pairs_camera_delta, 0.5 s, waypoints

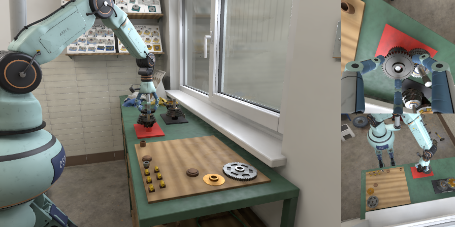R -119 -21 1152, 2 97 26, -18 -25 95, 68, tips 0 -41 146, 37 21 146, -37 21 146. Base. Camera 403, -2 -97 -26

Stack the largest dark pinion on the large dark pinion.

position x=+1 y=+38 z=+9 grip=-15 thumb thumb_x=+0 thumb_y=+14 thumb_z=-3 index index_x=-20 index_y=-11 index_z=-5 middle middle_x=+18 middle_y=-10 middle_z=-5 | base forward=+0 left=+0 turn_left=+0.0
